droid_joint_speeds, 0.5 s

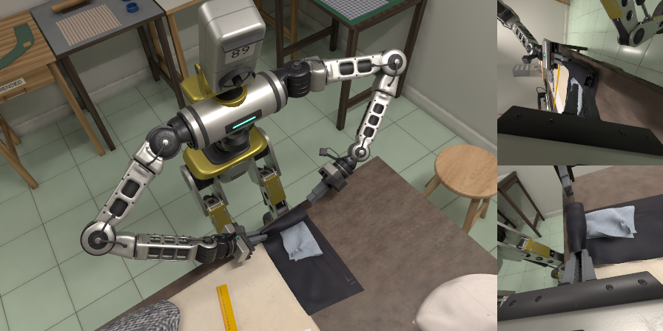R joints 45 64 -89 121 -63 24 -77, 282 -71 802, 0 87 -50, 100 0 0, 7. L joints 89 73 -136 125 -12 23 143, 279 124 843, 5 -90 -44, 7 44 -89, 9. Torso joints 376. Base. Camera 832 -350 1952, -56 27 -79, 52 85 -8

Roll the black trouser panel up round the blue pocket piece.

[0.01, 0.00, 0.00, 0.01, 0.00, 0.00, 0.01, 0.95, -0.37, 0.07, 0.53, -0.01, -0.60, 0.13, -1.48, 0.87, -0.002, 0.000, 0.000, 0.000]
